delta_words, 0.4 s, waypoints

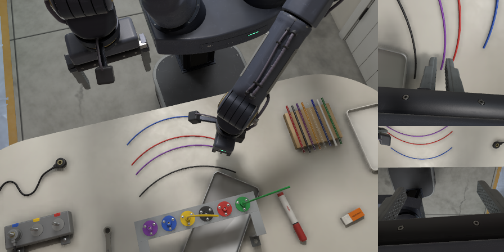R -143 570 319, 0 100 0, -95 0 -32, 110. L 81 880 273, -9 100 -2, 24 4 97, 13. Camera 941, 0 94 35, 100 1 0

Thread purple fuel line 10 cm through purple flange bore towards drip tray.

R right 0 tipaway 0 L right 1 down 50 away 3 tipaway 1 cw 1 tipright 5
